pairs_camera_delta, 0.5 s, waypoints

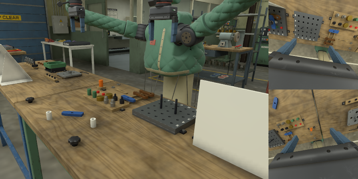R -319 -336 1100, -1 95 31, -64 -24 73, 110. L 114 -212 808, 0 95 31, -64 -24 73, 110. Base. Camera 382, 1 -95 -31

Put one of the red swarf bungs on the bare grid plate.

R: position x=+6 y=-1 z=-2 rotation rx=+0.2 ry=-0.2 rz=+0.3 | L: position x=+4 y=+1 z=-2 rotation rx=+0.2 ry=-0.1 rz=+0.4 | base forward=+23 left=-54 turn_left=-0.1
